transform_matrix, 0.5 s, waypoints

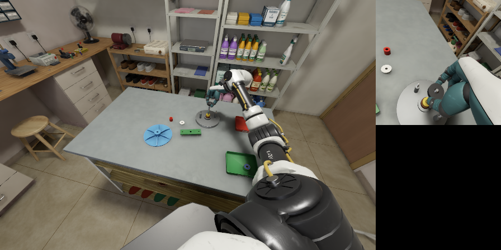R 537 -515 974, 0 29 -96, 100 -1 0, 14, tips 17 26 124, 15 66 125, 7 45 63, -10 43 56, -22 41 51. Base. Head -33 45. Camera 75 -51 1460, 57 -38 -73, -54 -84 1
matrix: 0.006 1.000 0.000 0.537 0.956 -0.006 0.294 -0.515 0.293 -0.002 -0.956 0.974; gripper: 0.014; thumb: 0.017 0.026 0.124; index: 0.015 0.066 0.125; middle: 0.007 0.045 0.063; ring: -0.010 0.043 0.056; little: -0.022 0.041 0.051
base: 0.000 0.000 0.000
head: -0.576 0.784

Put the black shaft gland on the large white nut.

matrix: 0.006 1.000 -0.001 0.543 0.956 -0.005 0.294 -0.493 0.294 -0.002 -0.956 1.018; gripper: 0.000; thumb: 0.018 0.044 0.119; index: 0.018 0.048 0.119; little: -0.021 0.041 0.052
